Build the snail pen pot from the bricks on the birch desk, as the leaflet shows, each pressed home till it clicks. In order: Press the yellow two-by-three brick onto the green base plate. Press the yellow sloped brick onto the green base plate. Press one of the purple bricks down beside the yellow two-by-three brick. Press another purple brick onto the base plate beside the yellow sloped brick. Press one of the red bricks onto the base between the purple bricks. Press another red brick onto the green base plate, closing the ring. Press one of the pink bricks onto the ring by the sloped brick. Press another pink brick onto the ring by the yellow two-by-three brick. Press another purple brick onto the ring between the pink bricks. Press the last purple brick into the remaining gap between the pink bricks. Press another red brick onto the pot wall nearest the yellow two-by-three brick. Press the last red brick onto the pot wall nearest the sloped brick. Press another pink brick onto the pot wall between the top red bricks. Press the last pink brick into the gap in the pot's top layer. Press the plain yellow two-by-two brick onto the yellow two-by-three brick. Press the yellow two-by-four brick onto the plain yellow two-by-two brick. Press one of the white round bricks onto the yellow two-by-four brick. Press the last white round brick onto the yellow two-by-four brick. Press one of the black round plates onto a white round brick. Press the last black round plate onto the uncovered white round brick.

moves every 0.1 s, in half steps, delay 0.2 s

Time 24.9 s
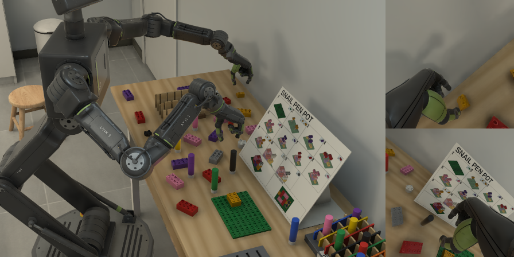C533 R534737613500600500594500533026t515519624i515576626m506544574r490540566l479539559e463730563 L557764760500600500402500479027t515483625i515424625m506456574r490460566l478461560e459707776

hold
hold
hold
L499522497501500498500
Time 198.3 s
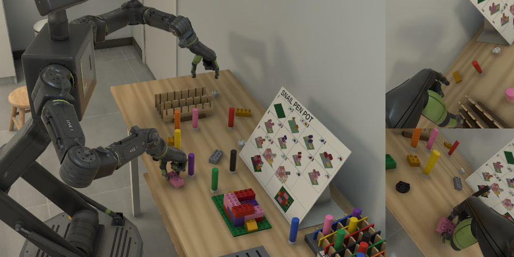C533 R487772609500600500578500562014t515526624i515568625m506544568r490540560l479539555e429708530 L517737720500600500400500506050t515497625i515408625m507456574r490459566l479461560e440695779

R521398488499504502500m500500497r500501498l500501498
R533400480499506502500
R554420468499508502500
R572442458499510502500m500501499r499501499l500501499e521476507
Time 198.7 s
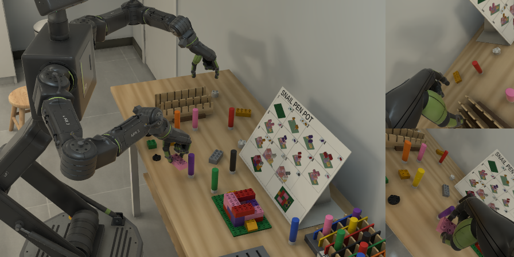C533 R490752607499600499580501560014t515526624i515568625m506544564r490541558l479540553e430701529 L517736720500600500400500506050t515497625i515408625m507456574r490459566l479461560e440695779

R582460452497512503500e531478514
R585470449496512505500
R587478445498512504500m500501500r500502499l500501499
R587486445497512503500
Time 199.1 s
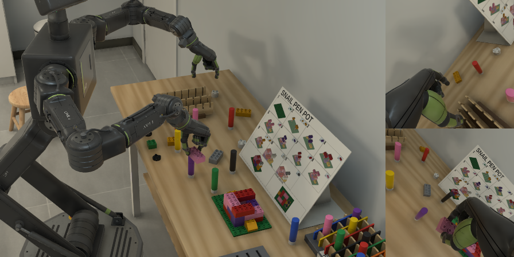C533 R507741598497600497584504554015t515526624i515568625m506544563r490542556l478541552e434695530 L517737720500600500400500506050t515497625i515408625m507456574r490459566l479461560e440695779

R587500445497514503500
R586510447497514503500
R587520445497514503500
R586526447497512501500
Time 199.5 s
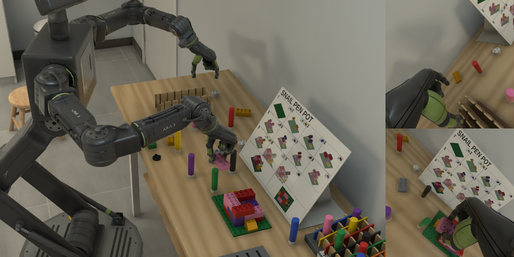C533 R526739586493600497589508545015t515526624i515568625m506545563r490543556l478542551e443695536 L517737720500600500400500506050t515497625i515408625m507456574r490459566l479461560e440695779

R586528447497512501500
R583530448497512503500
R561544462497510501500
R537556477496506498500
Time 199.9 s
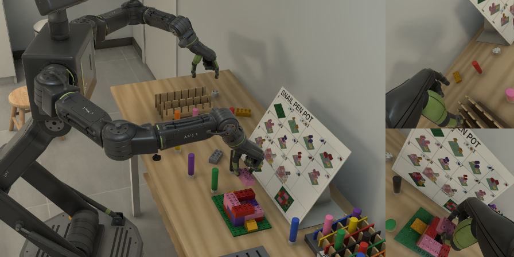C533 R546745575489599496592511537015t515526624i515568625m506545563r490543556l478542551e454697546 L517736720500600500400500506050t515497625i515408625m507456574r490459566l479461560e440695779

R515552487496504498500
R503540495e508512512
R499522497
R498506499
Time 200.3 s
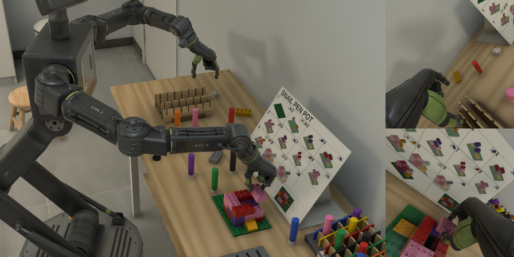C533 R554756570488599496594513533015t515526624i515568625m506545563r490543556l478542551e462701556 L517737720500600500400500506050t515497625i515408625m507456574r490459566l479461560e440695779

hold
hold
R496520500498496499500
R495538502496494498500t500511497
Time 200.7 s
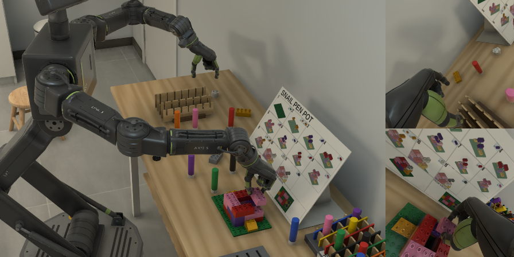C533 R554758570489599495594512533015t515526624i515568625m506545563r490543556l478542551e462701556 L517736720500600500400500506050t515497625i515408625m507456574r490459566l479461560e440695779

R495532502
R495516502
R491506500501500498500
R486502498503500495500
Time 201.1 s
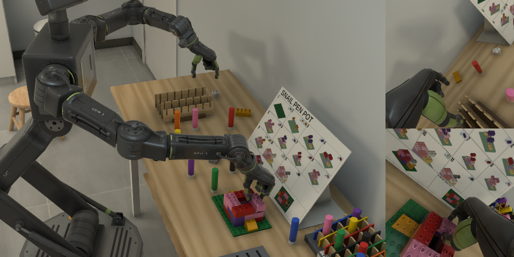C533 R553765570489599494593512535015t515526624i515568625m506545563r490543556l478542551e462704557 L517737720500600500400500506050t515497625i515408625m507456574r490459566l479461560e440695779

R486502496504500486500
R491502496507500481500
R495502497507500485500
R498502499
